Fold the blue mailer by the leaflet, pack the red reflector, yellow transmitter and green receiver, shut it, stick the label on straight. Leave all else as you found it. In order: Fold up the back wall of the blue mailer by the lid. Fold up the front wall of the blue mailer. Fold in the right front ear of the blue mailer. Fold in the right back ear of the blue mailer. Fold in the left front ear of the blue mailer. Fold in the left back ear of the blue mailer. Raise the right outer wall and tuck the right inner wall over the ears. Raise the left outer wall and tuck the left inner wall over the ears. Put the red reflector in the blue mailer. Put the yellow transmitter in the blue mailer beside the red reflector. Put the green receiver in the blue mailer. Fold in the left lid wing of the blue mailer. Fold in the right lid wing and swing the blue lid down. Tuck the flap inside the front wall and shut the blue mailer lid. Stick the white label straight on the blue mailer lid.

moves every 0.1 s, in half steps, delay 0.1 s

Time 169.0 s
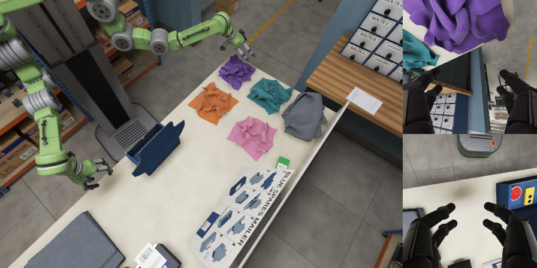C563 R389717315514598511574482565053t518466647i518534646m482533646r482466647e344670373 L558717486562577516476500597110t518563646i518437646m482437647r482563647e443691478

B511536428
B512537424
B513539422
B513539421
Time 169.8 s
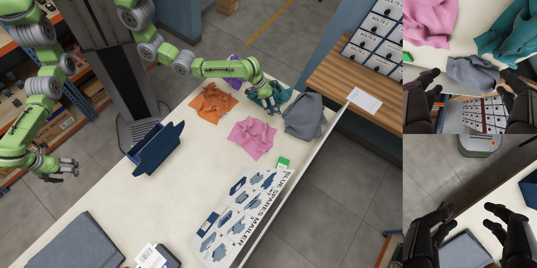C563 R354717320517598504595482525053t518466647i518534646m482533646r482466647e339670391 L581717397562577487522500598110t518563646i518437646m482437647r482563647e474691441

B509530439
B508526446
B507522455
B505518465
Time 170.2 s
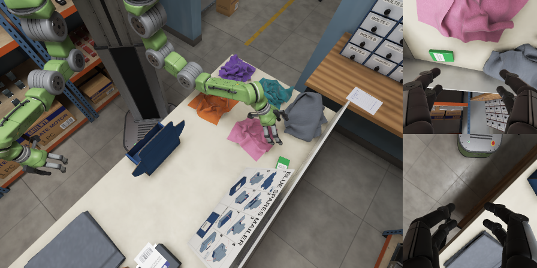C563 R342717325518598501598482507053t518466647i518534646m482533646r482466647e339670399 L579717361559577476539499592110t518563646i518437646m482437647r482563647e482691423

B503513475
B502508485
hold
hold
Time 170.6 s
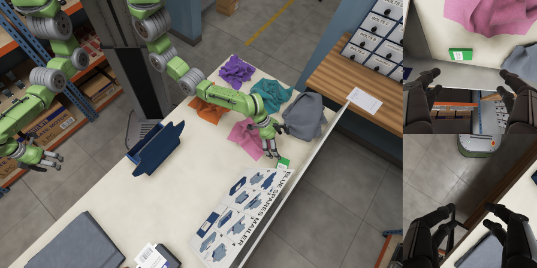C563 R337717328518598500598482501053t518466647i518534646m482533646r482466647e340670403 L576717348557577472545500589110t518563646i518437646m482437647r482563647e484691414

hold
hold
hold
L509506491
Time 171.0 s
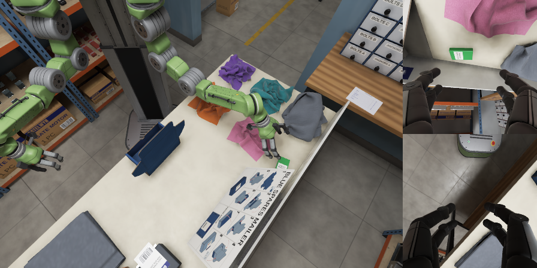C563 R337717328518598500598482501053t518466647i518534646m482533646r482466647e340670403 L576717348557577472545500589110t518563646i518437646m482437647r482563647e484691414

L521514478
L536524460
L547534447
L548544444499498498500
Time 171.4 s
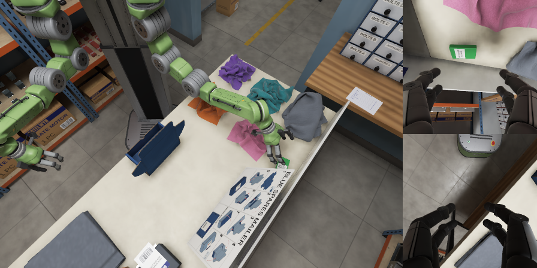C563 R337717328518598500598482501053t518466647i518534646m482533646r482466647e340670403 L582721341557577472545500590110t518563646i518437646m482437647r482563647e488689410

L541550452
L522544473497500499500
L505534493
L497518504
